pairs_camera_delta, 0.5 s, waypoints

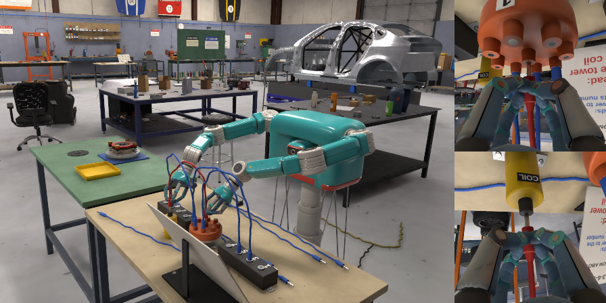R -227 203 1609, -35 88 -33, 19 -27 -94, 6, tips 0 -5 119, 4 0 121, 0 14 121, -18 0 122. L -74 246 1564, -64 77 -4, 73 59 -34, 6, tips 0 3 119, 7 0 119, 0 -17 121, -15 0 121. Base. Camera 803, 2 -96 -28

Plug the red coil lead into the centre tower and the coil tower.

R: position x=+0 y=+17 z=+5 grip=-6 thumb thumb_x=+0 thumb_y=+15 thumb_z=-11 index index_x=-26 index_y=+0 index_z=-23 middle middle_x=-5 middle_y=-23 middle_z=-16 ring ring_x=+31 ring_y=-4 ring_z=-23 | L: position x=-1 y=+17 z=+5 grip=-6 thumb thumb_x=+0 thumb_y=-15 thumb_z=-12 index index_x=-24 index_y=+0 index_z=-20 middle middle_x=+2 middle_y=+29 middle_z=-22 ring ring_x=+27 ring_y=-3 ring_z=-19 | base forward=+0 left=+0 turn_left=+0.0
